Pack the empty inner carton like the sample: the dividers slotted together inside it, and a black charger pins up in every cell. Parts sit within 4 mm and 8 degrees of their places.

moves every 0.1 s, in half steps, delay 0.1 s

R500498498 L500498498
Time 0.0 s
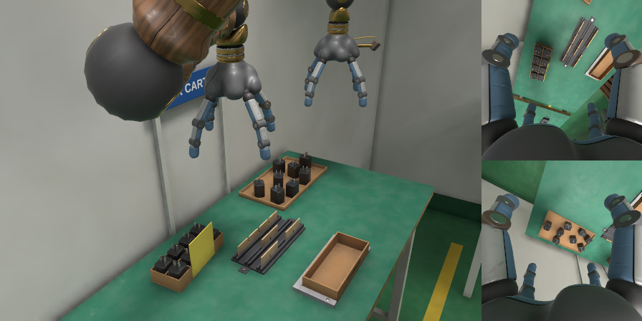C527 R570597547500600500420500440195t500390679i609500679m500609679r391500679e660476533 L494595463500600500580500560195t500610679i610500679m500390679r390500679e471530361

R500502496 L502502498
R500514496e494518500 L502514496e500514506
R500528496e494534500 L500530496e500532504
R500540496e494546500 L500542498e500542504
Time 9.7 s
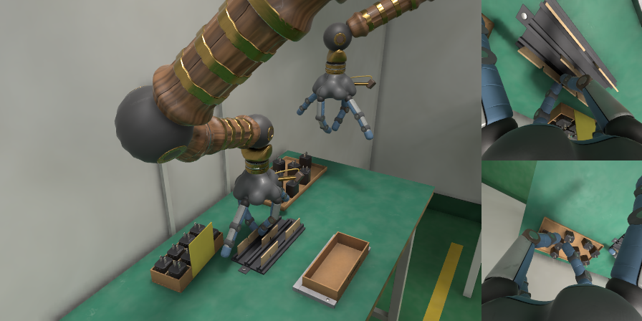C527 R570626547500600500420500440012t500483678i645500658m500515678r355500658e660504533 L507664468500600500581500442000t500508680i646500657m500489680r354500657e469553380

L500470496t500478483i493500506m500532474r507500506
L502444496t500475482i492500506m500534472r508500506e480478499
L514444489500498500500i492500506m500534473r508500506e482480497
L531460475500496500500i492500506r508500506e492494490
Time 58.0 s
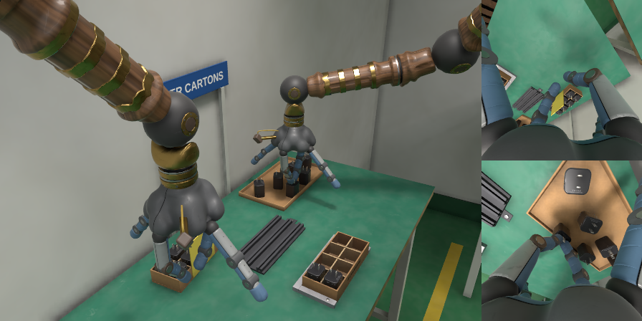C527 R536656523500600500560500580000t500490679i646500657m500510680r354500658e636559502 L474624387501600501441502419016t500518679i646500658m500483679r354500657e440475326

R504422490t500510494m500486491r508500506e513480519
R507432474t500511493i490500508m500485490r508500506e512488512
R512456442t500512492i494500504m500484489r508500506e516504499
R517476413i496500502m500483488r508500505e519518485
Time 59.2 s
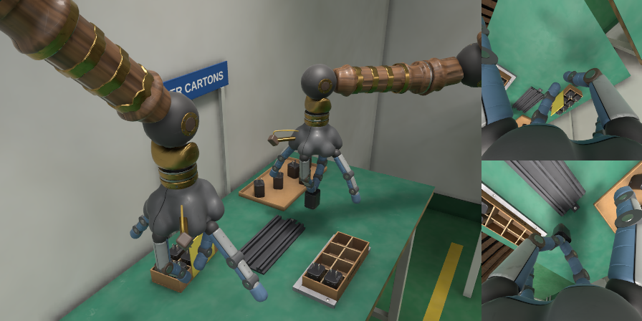C527 R545639476500600501559499581000t500492677i622500674m500508677r382500676e648567494 L474624387501600501441502419016t500518679i646500658m500483679r354500657e440475326

R522498395t500506497m500492495e495524468
R520500395t500504498i497500501m500494497e491524468
R522500393t500505497i498500501m500492496e487524465
R522500395e487524463
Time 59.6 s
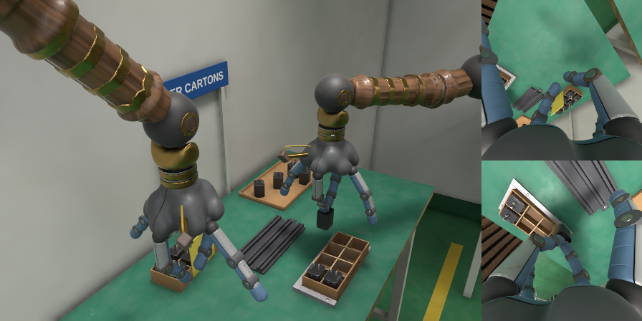C527 R549639453500600501559499581000t500491678i617500677m500509678r385500677e647572487 L475624387501600501441502419016t500518679i646500658m500483679r354500657e440475326

R520508403t500505497m500492496e487522463
R517518415
R512532444
R507542474498498500500
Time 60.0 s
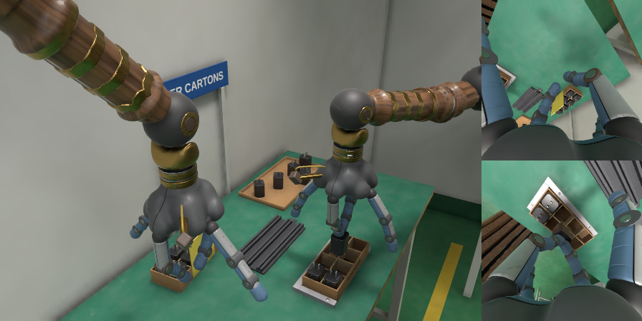C527 R553641431500600501559499580000t500491678i616500677m500509678r385500677e645577479 L474624387501600501441502419016t500518679i646500658m500483679r354500657e440475326

R504530494m501491495
Rt500507496m501489493r499500500
Rt500506497m500491495
Rt500505497m500493496
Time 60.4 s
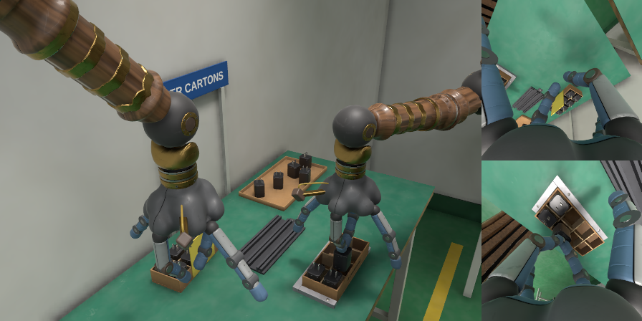C527 R553647428500600500559500581000t500491678i615500677m500508678r385500677e645578477 L474624387501600501441502419016t500518679i646500658m500483679r354500657e440475326

Rr501500500
R504504500
R506510500
R504516502500500502500
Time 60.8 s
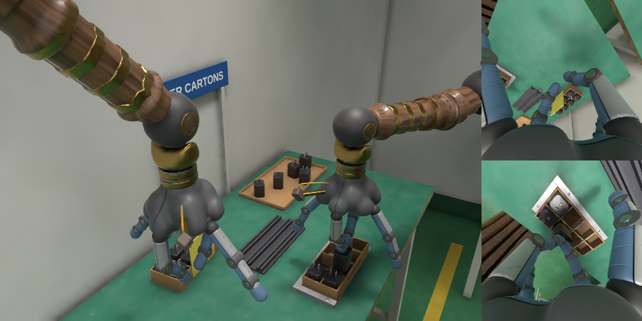C527 R553647428500600500559500581000t500491678i615500677m500509678r385500677e645578477 L474624387501600501441502419016t500518679i646500658m500483679r354500657e440475326

R502522500
R504528500
R504530498
R502524500
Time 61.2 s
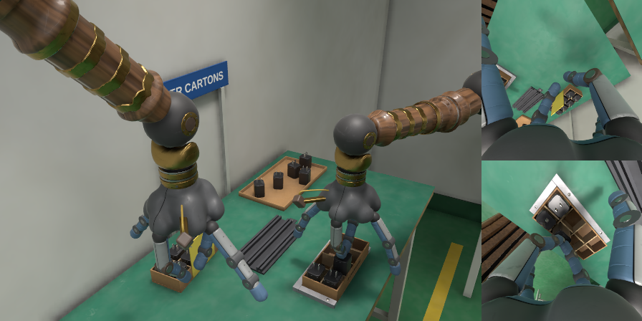C527 R554652428500600500559500581000t500491678i615500677m500509678r385500677e646578477 L474624387501600501441502419016t500518679i646500658m500483679r354500657e440475326

R502514500
R502506500
hold
hold
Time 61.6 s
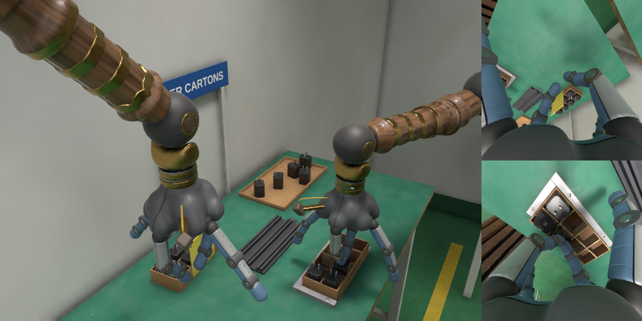C527 R553656428500600500559500581000t500491678i615500677m500509678r385500677e646579476 L474624387501600501441502419016t500518679i646500658m500483679r354500657e440475326

R504502498t500504498m500495497
R504506500t500501499m500498499
R502504500t500499500m500501500
Rt500499500m500501500
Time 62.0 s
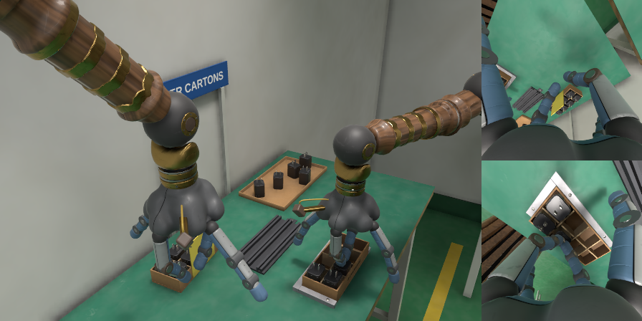C527 R554657428500600500559500581000t500490678i615500677m500509678r385500677e646579476 L474624387501600501441502419016t500518679i646500658m500483679r354500657e440475326

R502498500t500498500m500502500
R502492500t500498500m500503500
R502472504t500494500i506500497m500507500r494500497e496496510
R501454514t500494500i517500491r482500490
R502460546i520500489r480500489
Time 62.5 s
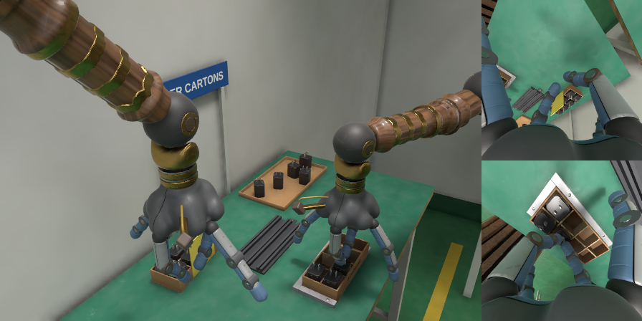C527 R553654429500600500559500581006t500487678i616500677m500512678r384500677e646578477 L474624387501600501441502419016t500518679i646500658m500483679r354500657e440475326

R501478580500498500500i518500488r483500490
R498490600i512500491r488500491
R498496608500496500500t500500501i509500493r490500492e512470544
R498500610i510500491m500501500r492500494e510468546
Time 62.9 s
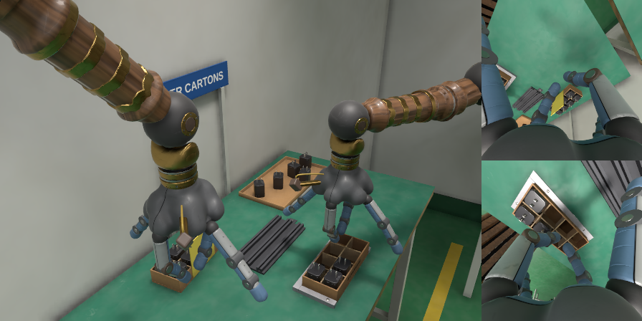C527 R553648444499600500558500582015t500482678i637500666m500517678r363500664e649574484 L474624387501600501441502419016t500518679i646500658m500483679r354500657e440475326

R496500608500496500500i505500496r495500496e510468542
R498498606500494500500i503500497r498500498e509470538
R498498608502494500500e509470536
R498500610502494500500i501500499e505470536
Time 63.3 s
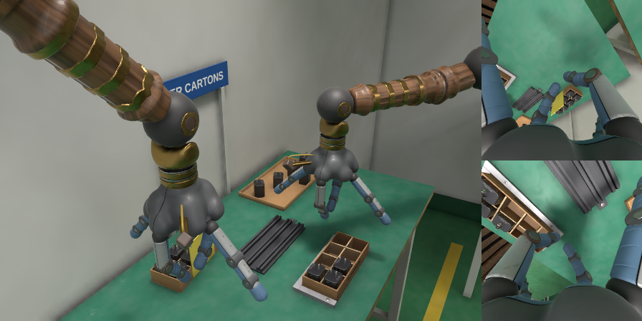C527 R552648468500600500555500584016t500482679i645500659m500518678r355500658e652567494 L474624387501600501441502419016t500518679i646500658m500483679r354500657e440475326

R498500610500494500500e503468534
R498498610500494502500e501470532
R498498608e497470532
R498498608502496500500e491470532
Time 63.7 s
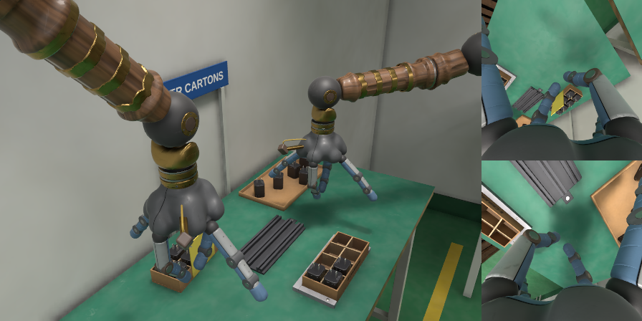C527 R551649492500600500551500586016t500483679i646500657m500518678r354500657e653560502 L474624387501600501441502419016t500518679i646500658m500483679r354500657e440475326

R498498608502494500500e487470530
R498498608500494502500e485470527
R498498608500496502500e481472525
R498500608e475472525
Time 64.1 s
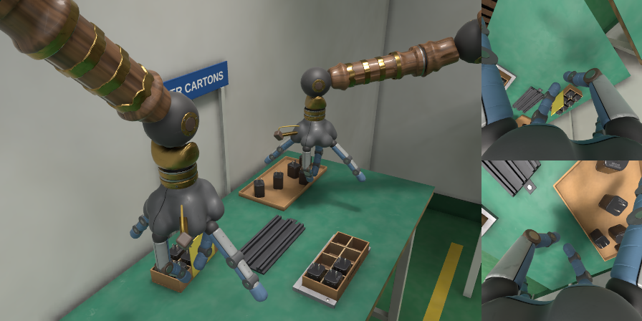C527 R550649516500600500547500588016t500483679i646500658m500518678r354500657e651554508 L474624387501600501441502419016t500518679i646500658m500483679r354500657e440475326

R498502604502498502500e469474523
R499506586
R502514560502498500500
R503510530
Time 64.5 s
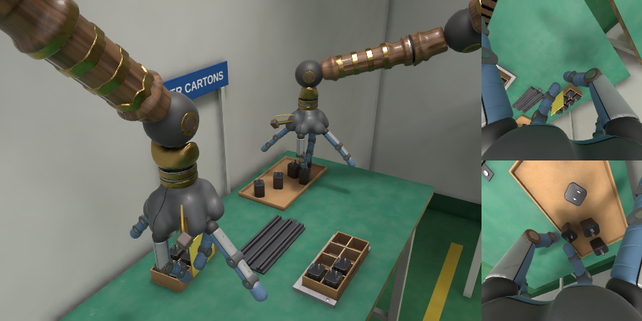C527 R549649539500600499546501589016t500483679i646500658m500518678r354500657e645548513 L474624387501600501441502419016t500518679i646500658m500483679r354500657e440475326

hold
R502498498
hold
hold
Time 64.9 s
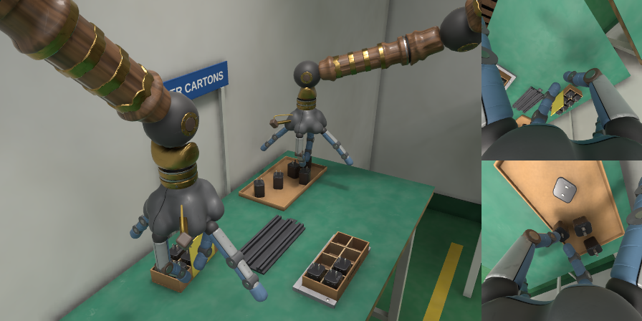C527 R548651543500600500545500589016t500483679i646500658m500518678r354500657e644548513 L474624387501600501441502419016t500518679i646500658m500483679r354500657e440475326

hold
R504514498t500506500m500496501
R506528498
R506526498t500506500m500495500
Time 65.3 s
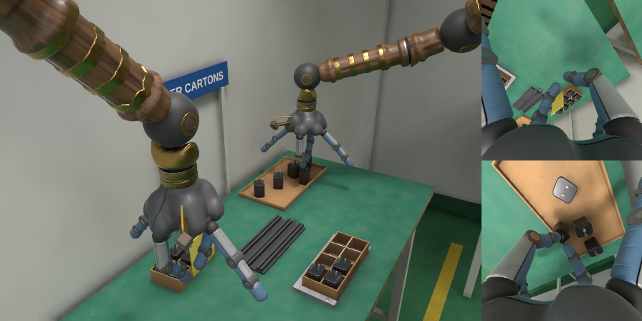C527 R549653542500600500545500589012t500485679i646500658m500517679r354500657e643548513 L474624387501600501441502419016t500518679i646500658m500483679r354500657e440475326

R504516498t500506499m500493499
R502508498t500506499m500494499
R504502500m500494500
Rt500502498m500495497
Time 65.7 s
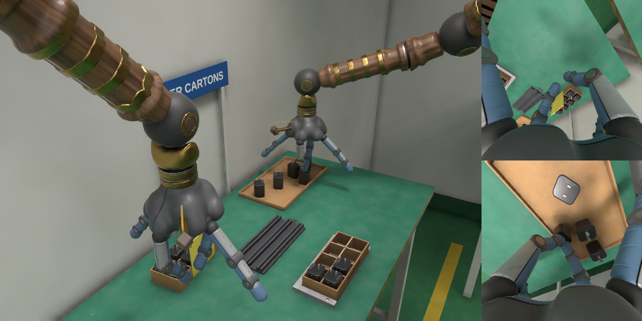C527 R549657542500600500545500589000t500492679i646500658m500511680r354500657e642550511 L474624387501600501441502419016t500518679i646500658m500483679r354500657e440475326

R504494500t500508495i495500505m500488492r504500504
R502464500t500513491i493500506m500481487r507500506e506484512
R502432498t500514491i492500506m500481487r508500506e515472523
R502422488i492500506r508500506e519474519
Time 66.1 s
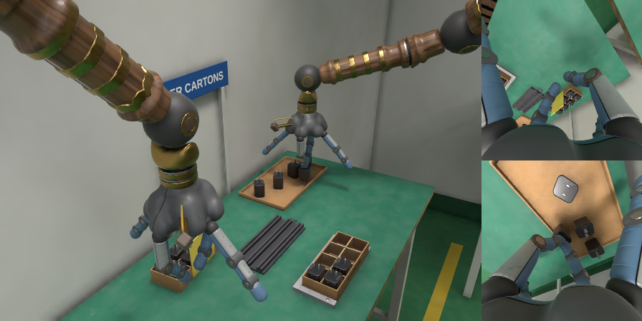C527 R549651543500600501545499589000t500493678i641500662m500509678r359500662e643549512 L474624387501600501441502419016t500518679i646500658m500483679r354500657e440475326

R503432474498502500500i492500506r508500506e518484511
R500454442i492500505r508500505e514498501
R499476412500502500500i492500505r508500505e512512490
R498490396500502500500i492500505r508500505e509522482
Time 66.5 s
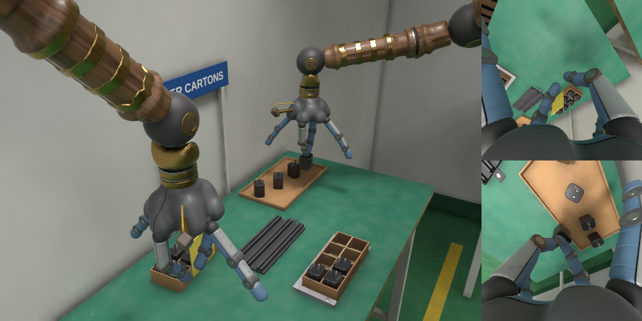C527 R549639533500600500546500589000t500493678i631500669m500509678r369500669e649546515 L475624387501600501441502419016t500518679i646500658m500483679r354500657e440475326

R498498392498504500500i492500505r508500505e503528480
R498500392498506500500i491500505r509500505e497528478
R498500390r509500504e493528476
R498500392500504498500e489528476
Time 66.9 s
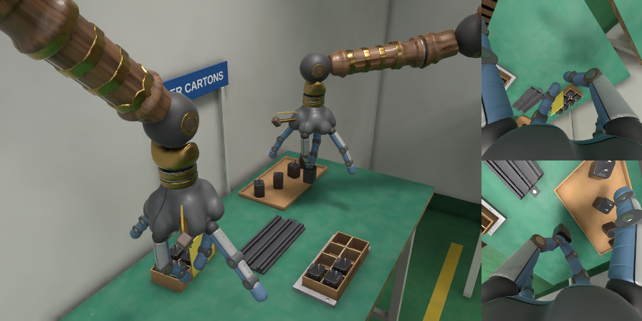C527 R548638510499600500549500587000t500493678i621500675m500509678r379500674e652551510 L474624387501600501441502419016t500518679i646500658m500483679r354500657e440475326

R498500392500506500500t500511494i496500502m500485491r505500502e487532473
R500500392498506500500t500509495m500487492e485532471
R500498392498506500500t500511493i497500501m501485490r501500501e481530469
R498498392500506500500t500513492m501482489e477530469
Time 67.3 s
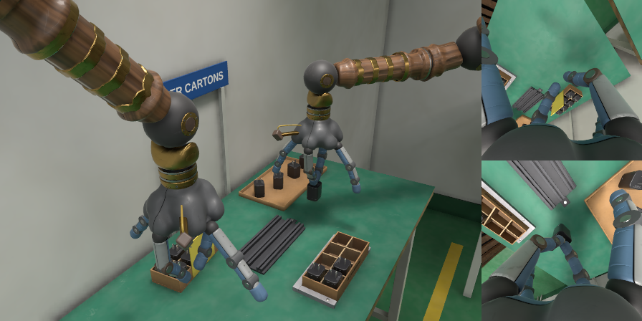C527 R547639486500600500553500585000t500493678i617500677m500509678r385500677e650558504 L474624387501600501441502419016t500518679i646500658m500483679r354500657e440475326

R498500392500506500500m500481488e475532467
R498500392498506500500e473534463
R500498392e469532461
R500500392500504500500e468532459
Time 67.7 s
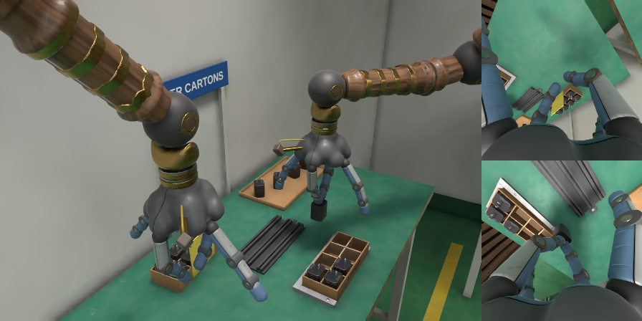C527 R546639462499600500557500582000t500493678i615500677m500509678r384500677e646565497 L474624387501600501441502419016t500518679i646500658m500483679r354500657e440475326

R498502392500504500500e466532457
R500508400t500512493m500483490e468530455
R499518414498502500500t500513492m500481488e474526457
R502534444t500511493m500484490e485518469
